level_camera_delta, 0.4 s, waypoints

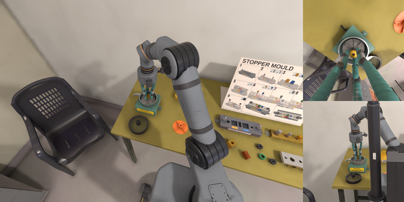R -21 635 520, 0 100 0, 93 0 -36, 26. Base. Camera 1586, 0 80 60, 100 0 0

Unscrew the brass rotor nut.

R500499501500514500510
